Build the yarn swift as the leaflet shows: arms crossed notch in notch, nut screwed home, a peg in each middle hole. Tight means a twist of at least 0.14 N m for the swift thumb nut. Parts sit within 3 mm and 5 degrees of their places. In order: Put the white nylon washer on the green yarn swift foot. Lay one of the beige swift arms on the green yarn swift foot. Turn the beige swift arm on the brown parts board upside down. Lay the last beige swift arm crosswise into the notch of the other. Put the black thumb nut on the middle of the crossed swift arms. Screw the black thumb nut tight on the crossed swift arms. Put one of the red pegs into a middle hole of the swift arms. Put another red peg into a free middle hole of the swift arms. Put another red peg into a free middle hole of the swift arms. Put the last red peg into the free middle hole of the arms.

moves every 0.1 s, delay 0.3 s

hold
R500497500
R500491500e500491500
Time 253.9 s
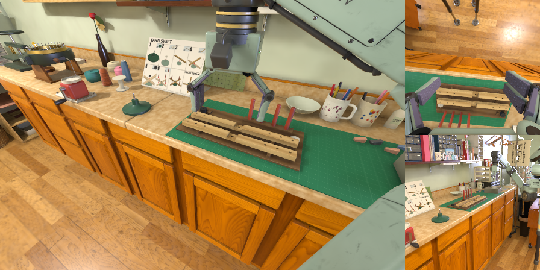C537 R512547326500600500408500539120e571530273

R500485500e501484500
R500485500e501483500
R500491500e500490500
hold
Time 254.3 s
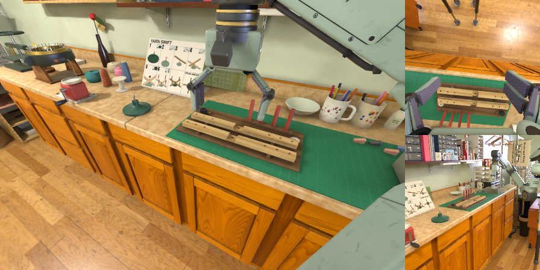C537 R512547326500600500408500539120e571531273

hold
hold
B501502499
B504507498
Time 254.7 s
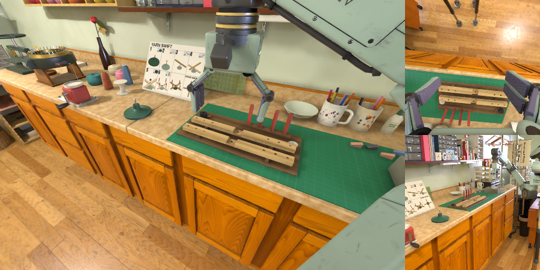C537 R512547326500600500408500539120e571530273

B507512498
B510517497
B513522495
B515525494
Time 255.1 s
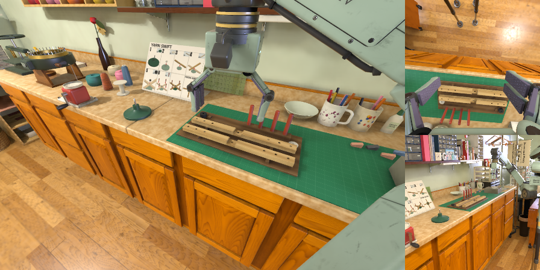C537 R512547326500600500408500539120e571530273

B518529493
B519532493
B521535492
B522537492
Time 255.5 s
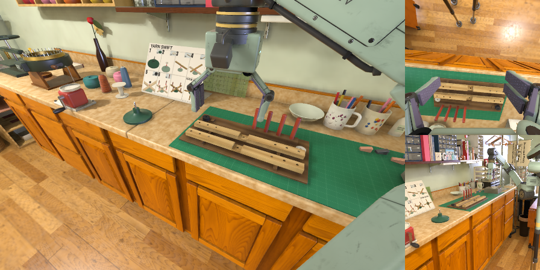C537 R512547326500600500408500539120e572530272

B524539491
B525542491
B526543490
B526543491
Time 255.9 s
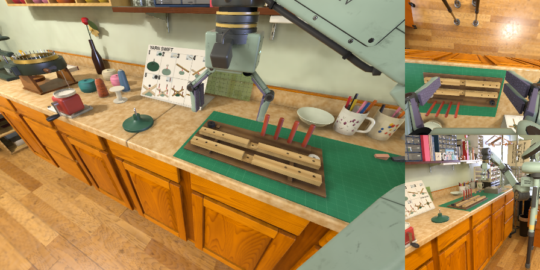C537 R512547326500600500408500539120e572530271

B526543490
B525542490
B524540491
B523538492
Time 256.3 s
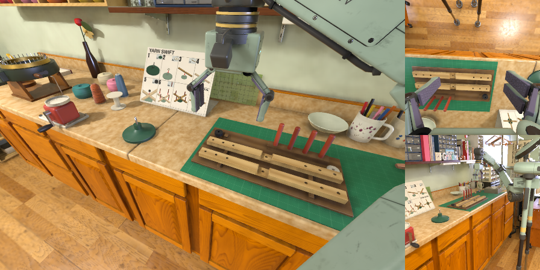C537 R512547326500600500408500539120e572530271

B521536492
B520533493
B518530493
B515526494
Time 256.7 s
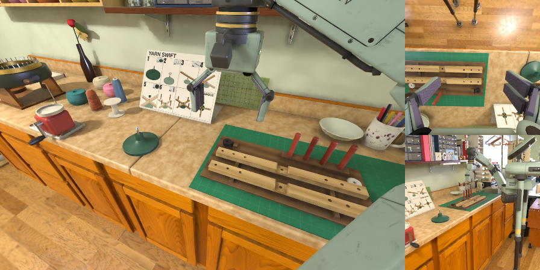C537 R512547326500600500408500539120e572530271

B512521495
B511517496
B508513497
B505508498
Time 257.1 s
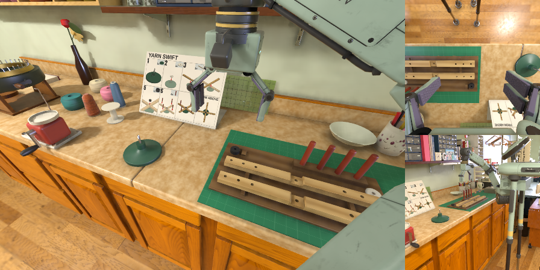C537 R512547326500600500408500539120e572530272

hold
hold
hold
hold
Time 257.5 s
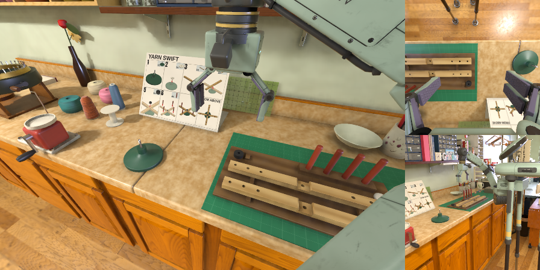C537 R512547326500600500408500539120e571530273

hold
R509503498500505500460
R520507496500512500460
R535513493500522500460
R548517491500531500460e519508459
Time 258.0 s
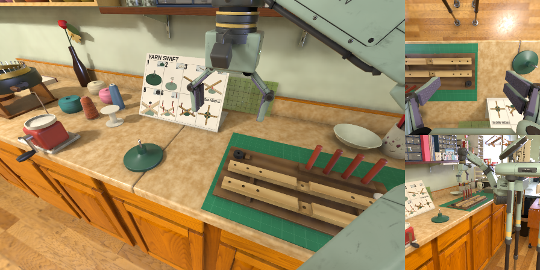C537 R512547326500600500408500539120e571530273

R556520490500536500460e518508452
R557520489500537500460e514509453
R559521488500538500460
R560521488500538500466e511515462
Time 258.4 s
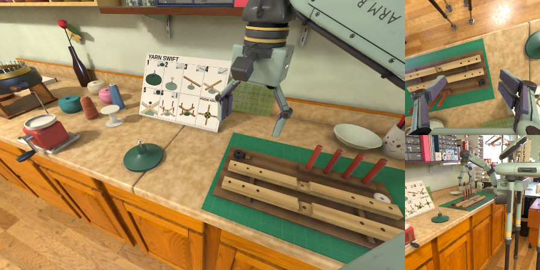C537 R527553323500600500425500566100e578533261

R560521488499538500500e511520470
R559521489499538499500e507516472
R558521490500537499500e505514474
R559521489500538499500e504513476
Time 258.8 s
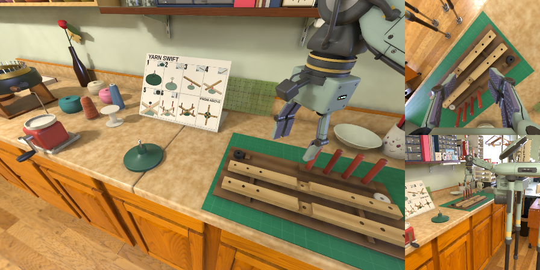C537 R552562318499600500472499596063e583538241

R559521489500538499500
R560521489500539499500
R560521489500539499500
R558521490500538499500
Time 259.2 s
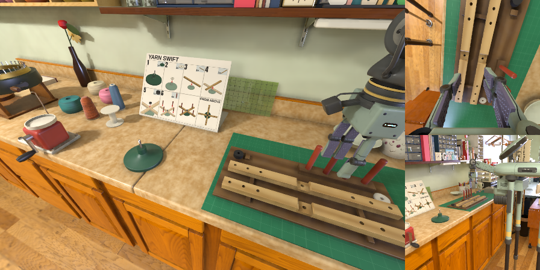C537 R575570313499600500522500598048e586546230

R556520494500537499500
R553518500500536499500
R544516511500534498500
R532516522500531498500
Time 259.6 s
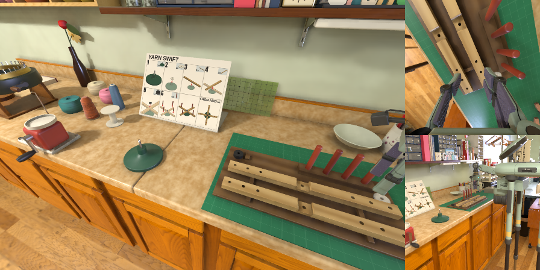C537 R604581307499600500578501563048e586548224

R518519523500521499500
R509523517500511499500
R503521509501504499500
R499515504501501499500
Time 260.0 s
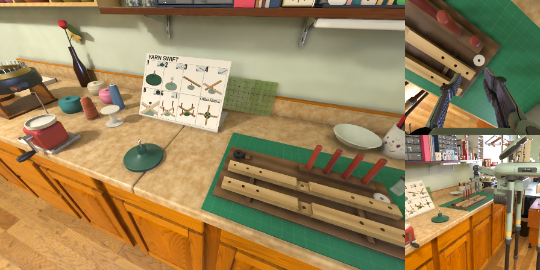C537 R623588310499600499599501515048e588550231

R499508501
R500503501
hold
hold
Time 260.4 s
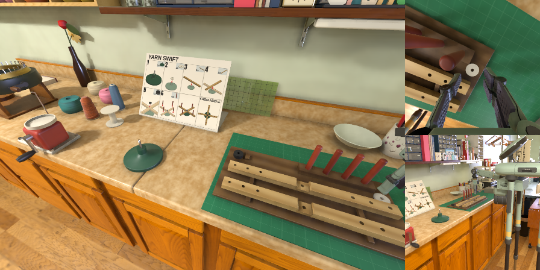C537 R626597315499600500600501505048e590553234

hold
R500504501
R500509501
R500514501
R500516501500500499500
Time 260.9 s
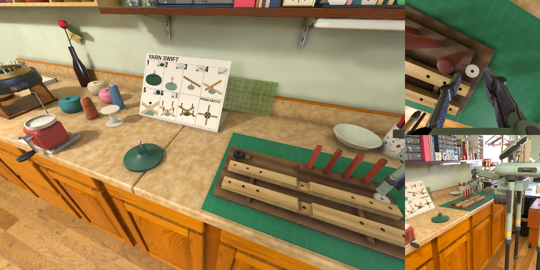C537 R626598315500600500600500505048e590554234

R500514500
R500510500
R500507500
R500504500
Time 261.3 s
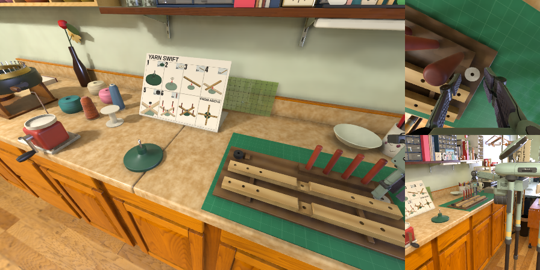C537 R626603315500600500600500505048e591556233

hold
R500500500
R500500500500500500479
hold
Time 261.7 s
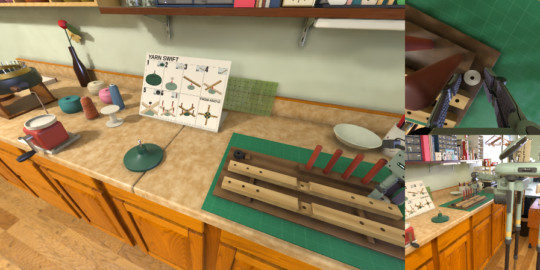C537 R626607315501600500600499505048e591558233

hold
hold
hold
hold
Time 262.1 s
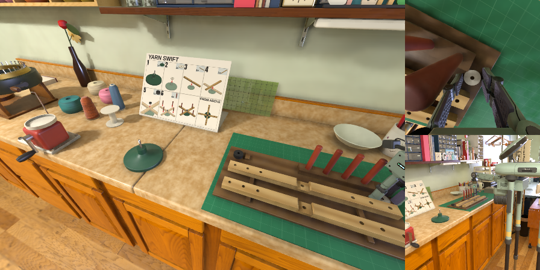C537 R626607315501600500600499505037e591558233

hold
R500500500500500500490
hold
hold
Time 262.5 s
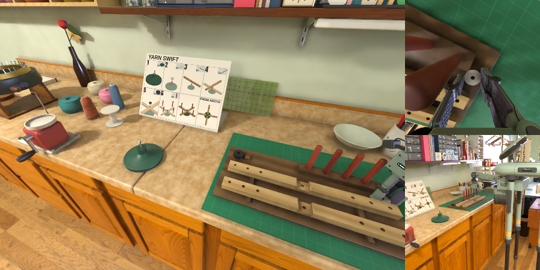C537 R626607315501600500600499505034e591558233

hold
hold
R500493500
R500485500
R498474497
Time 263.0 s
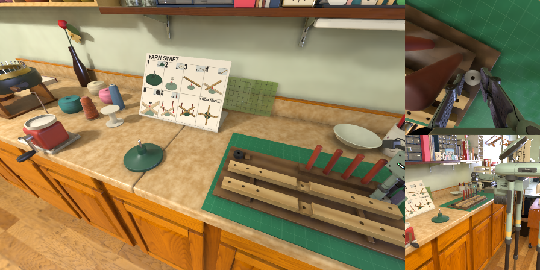C537 R626607315501600500600499505033e591558233

R496468492500498500500
R489472483500496501500
R479483478500494501500
R465491485500491500500
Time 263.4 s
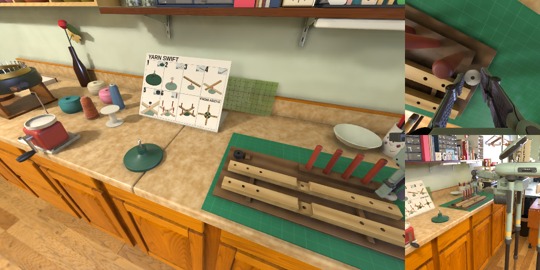C537 R625598314501600500600499505033e590555233

R453495496499490501500
R445498508499490501500
R441498516500489501500
R439498520500489501500
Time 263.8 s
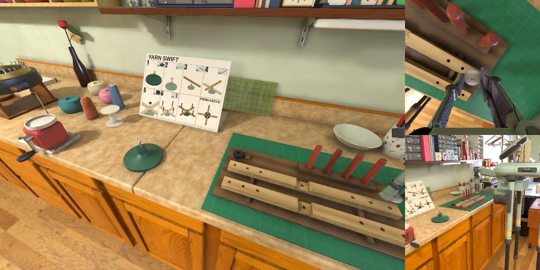C537 R614591308501600501599499516033e587550224

R439498520500490501500
R438498520500489501500
R438497520500489501500e505503529
R438497520500489501500e506505535
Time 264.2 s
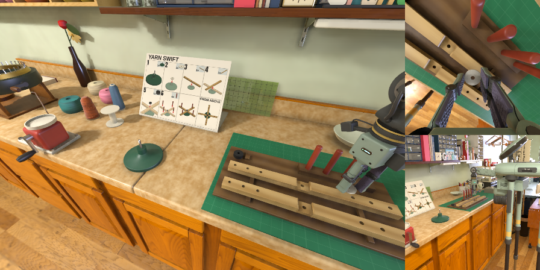C537 R588590315501600500595499531033e586547225

R439498520500490501500
R439498520500490501500
R437498520500489501500e497498546
R440498519500489501500e496505551
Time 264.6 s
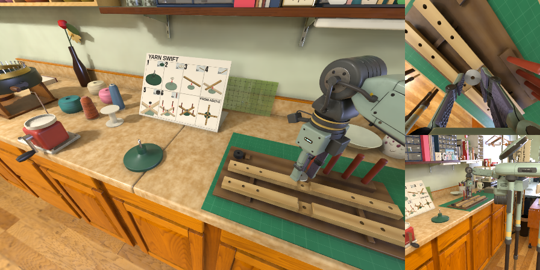C537 R562589323501600500589499546033e587547237

R440498519500489501500e490499551
R439497520500490501500e485497553
R440497520501490500500e482504557
R439498520501489501500e476502556
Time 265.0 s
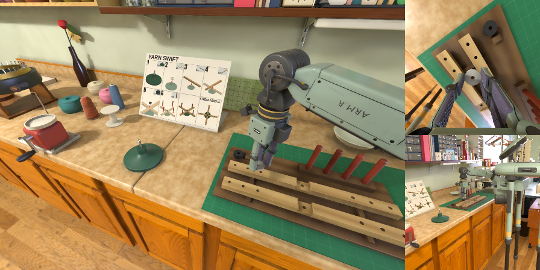C537 R539588331501600500581500558033e586545256

R439498520500489501500e469495551
R441497519500490500500e467503552
R440497519501490500500e463508552
R439498519501490501500e458502546
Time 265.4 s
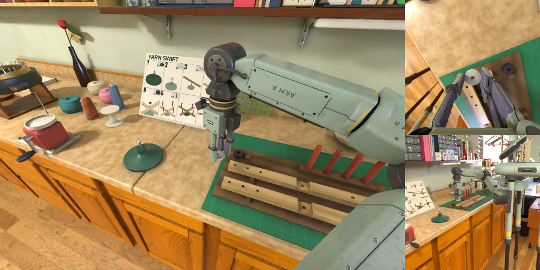C537 R508587341500600499569500572033e577544281

R440498519501490501500
R441497519501489501500
R440497520501489500500
R442498519501490500500
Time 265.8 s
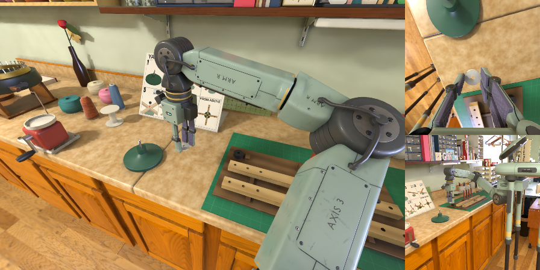C537 R482586349500600499558500582033e560545303

R445499518501491501500
R458501514501493501500
R473503510501495501500
R487503506
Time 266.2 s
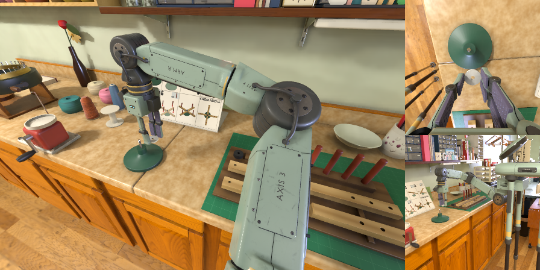C537 R456585358501600499544501590033e537544317

R497503503
hold
hold
hold
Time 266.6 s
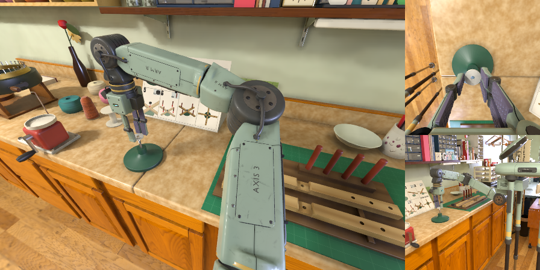C537 R446586361500600500538500592033e524545322

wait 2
R500501499
R500503498
R500505499
R501506500
R501506500
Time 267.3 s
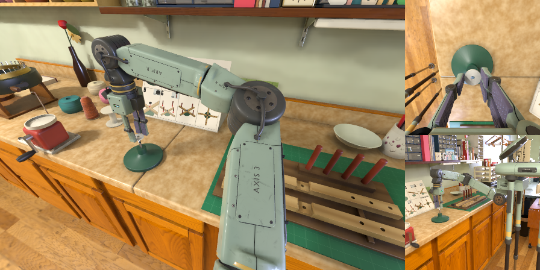C537 R446586361500600500538500592033e525545322

R500505500
R500505500
R500506500
R500506500
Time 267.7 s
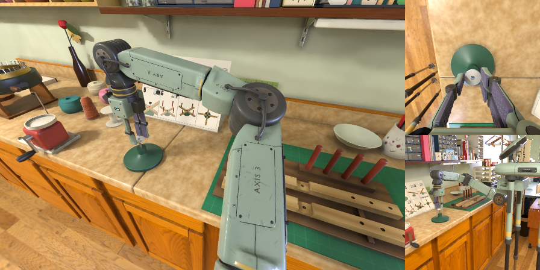C537 R446589361500600500538500592033e526546322

R500505500
R500505500
R500506500
R500506500
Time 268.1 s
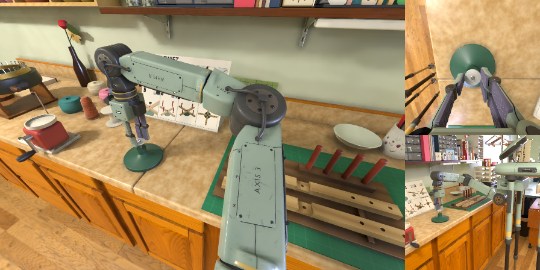C537 R446591361500600500538500592033e526547323

R500506500
R500505500
R500505500
R500505500
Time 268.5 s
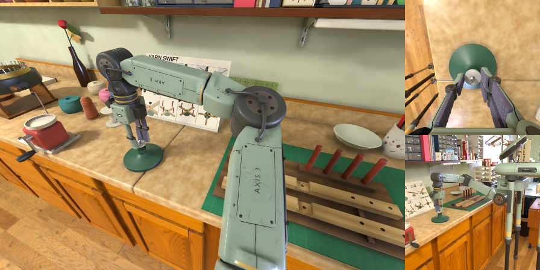C537 R446593361500600500538500592033e527548323

R500506500
R500504500
R500502500
hold
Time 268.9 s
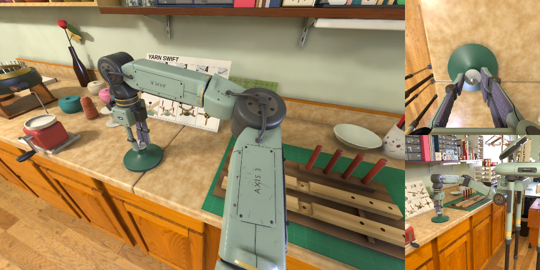C537 R446596361500600500538500592033e527549323

hold
R500500500500499500514
R500500500500499500512
hold
hold
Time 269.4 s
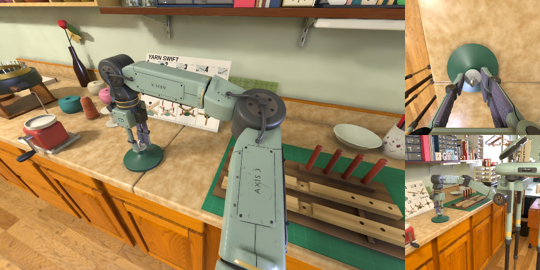C537 R446597361500600500538500592033e527549324

hold
hold
R500496500
R500490500
R503481499500500500508
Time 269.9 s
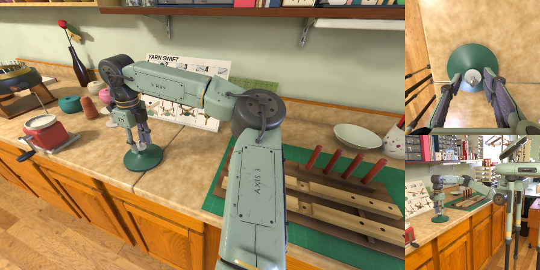C537 R446597361500600500537500593045e527550324

R509473497
R522475494
R538484490
R551493486
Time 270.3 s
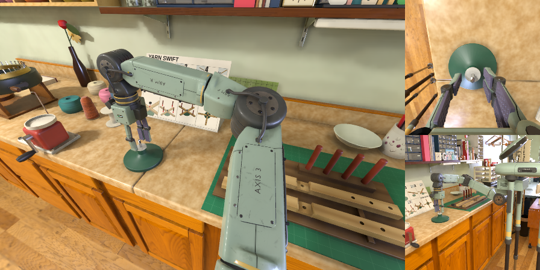C537 R446592361500600500538500593046e527548323

R558499484
R560501483
R562501483
R562501483499500499500
